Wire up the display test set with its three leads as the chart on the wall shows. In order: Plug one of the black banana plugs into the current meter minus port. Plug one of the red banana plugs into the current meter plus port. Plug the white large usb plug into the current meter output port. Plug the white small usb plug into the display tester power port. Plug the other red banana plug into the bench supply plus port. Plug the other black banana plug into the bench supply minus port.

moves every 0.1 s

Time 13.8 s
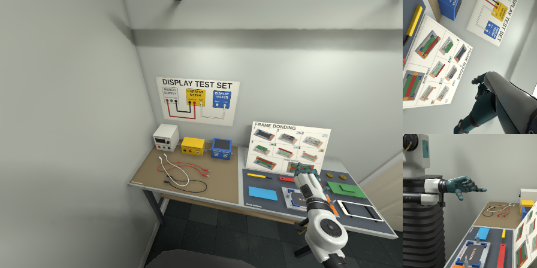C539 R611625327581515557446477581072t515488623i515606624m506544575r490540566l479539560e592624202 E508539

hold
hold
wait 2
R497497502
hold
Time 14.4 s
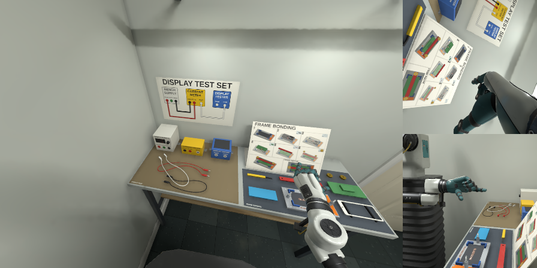C539 R610624328581515557446478581072t515488623i515606624m506544575r490540566l479539560e591624202 E508539

R497497502
hold
hold
hold
R498496498501503505500t500511502i500489502
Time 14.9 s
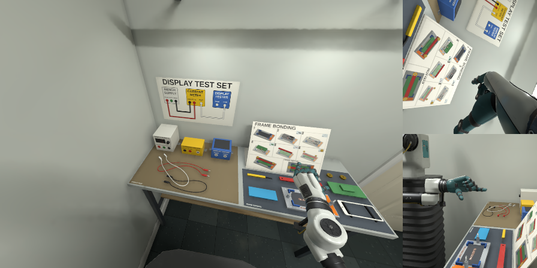C539 R610624328581515557446478581072t515488623i515606624m506544575r490540566l479539560e591624203 E508539

R498494494503507510500t500512501
R496494490506511517500t500513501i500487500
R496498487509515522500t500509496i500489492
R496502486510517526500t500510491i500489488
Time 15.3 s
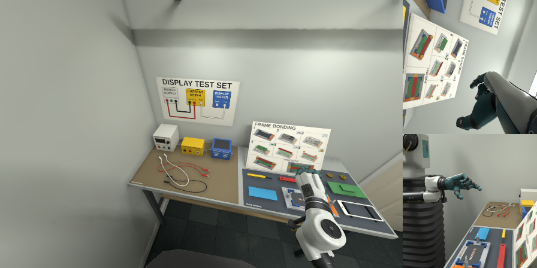C539 R610623324583527549462463585047t515503624i515588624m506544575r490540566l479539560e583629202 E508539

R497505485511518527500t501512483i501489484
R498506486511518527500t501509486i501490489
R499507487511519528500t501511491i501490495
R500509488510519528500t501511497i501491499
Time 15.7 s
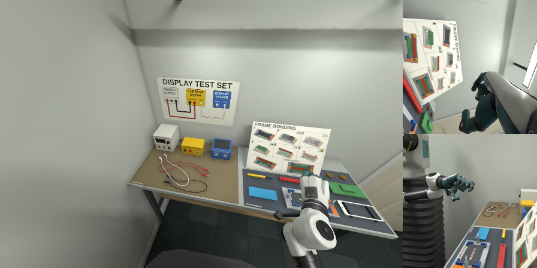C539 R609627318579551535499444583027t517517608i517574608m506544575r490540566l479539560e570636204 E508539

R500510489510519528500t500510499i501488500
R500511490510519527500t501509500i501495500
R501511492510519527500i501495500
R502512493510519527500t500505500i500497500
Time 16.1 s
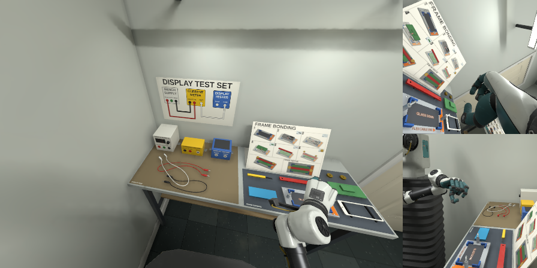C539 R609632313563573526539441571010t518529607i518565608m506544574r490540566l479539560e562639209 E508539

R503513494509519527500t499495499i500497499l500500499
R503515495509520527500t500499498i501494498m500500498r500500498l500500498
R503516496509520527500t500502500i500499500m500500499r499500500l500499500
R504518498508520527500t501503500m500500501r500500501l500500501
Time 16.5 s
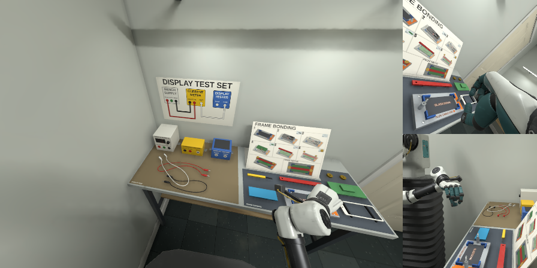C539 R610639311540589523574454549007t517529606i518559607m506544573r490540565l479539559e563640215 E508539

R505519498507520527500t500501500m500500501r500500501l500500501
R505522499507520527500t500502500
R505524497507519525500
R504526496505514519500
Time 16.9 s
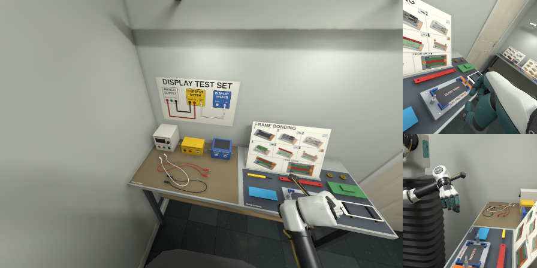C539 R611648310514596525595480524005t518532606i518561608m506543574r490540566l479539560e570638218 E508539

R502525494503509512500
R500517495
R499507497
hold
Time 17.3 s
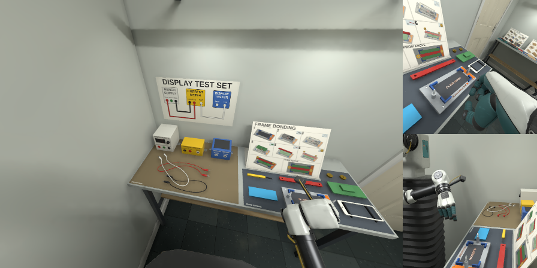C539 R611655308506596527598490516005t518532606i518561608m506543574r490540566l479539560e573637215 E508539

hold
hold
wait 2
R500499501
hold
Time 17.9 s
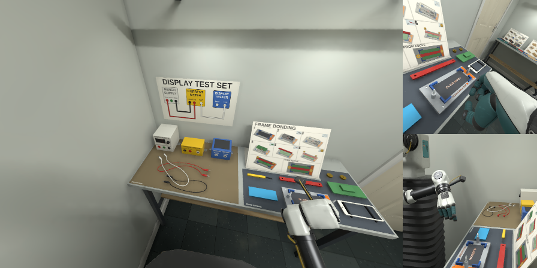C539 R612655308506596527598490516005t518532606i518561608m506543574r490540566l479539560e573637215 E508539

hold
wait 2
B500500504
B500501512
B499502521
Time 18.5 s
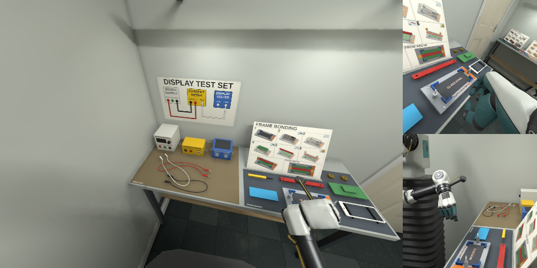C539 R612655308506596527598490516005t518532606i518561608m506543574r490540566l479539560e573637215 E508539

B499503530
B499504538
B499504546
B499505554
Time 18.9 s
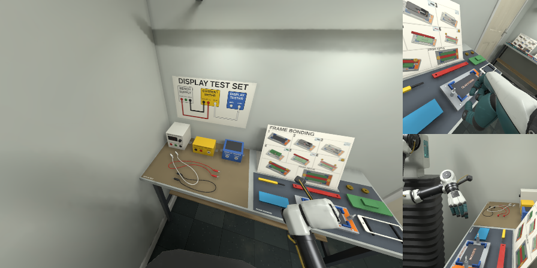C539 R612655308506596527598490516005t518532606i518561608m506543574r490540566l479539560e573637215 E508539

B498506562
B498507568
B498507572
B498507577
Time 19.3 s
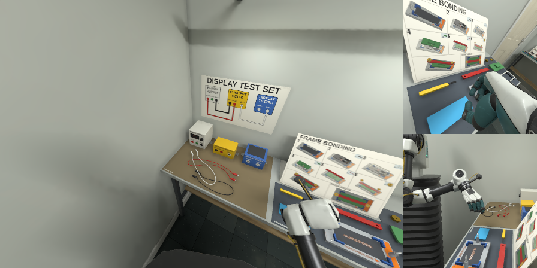C539 R612655308506596527598490516005t518532606i518561608m506543574r490540566l479539560e573637215 E508539

B498507581
R499499500 B497507585
B497508588
B497508588
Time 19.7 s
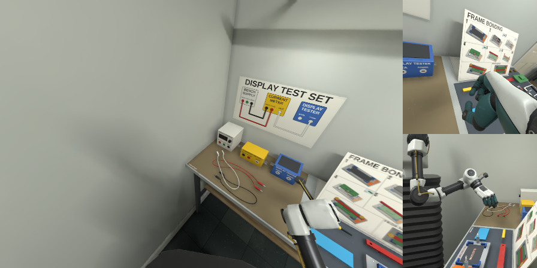C539 R612655308506596527598490516005t518532606i518561608m506543574r490540566l479539560e573637215 E508539

B498508588
B498508588
B498508586
B497508584
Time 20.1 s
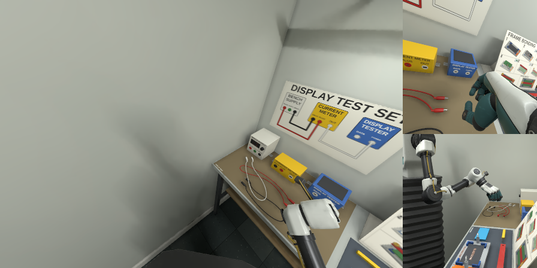C539 R612655308506596527598490516005t518532606i518561608m506543574r490540566l479539560e573637215 E508539

B497508579
B498507575
B498506570
B498506564
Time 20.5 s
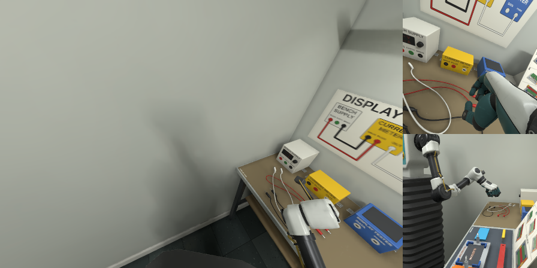C539 R612655308506596527598489516005t518532606i518561608m506543574r490540566l479539560e574637215 E508539

B499506558
B499505551
B499504542
B499503533
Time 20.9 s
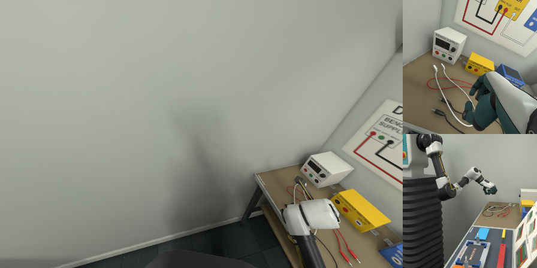C539 R612655308506596527598490516005t518532606i518561608m506543574r490540566l479539560e573637215 E508539

B499502525
B499501517
hold
hold
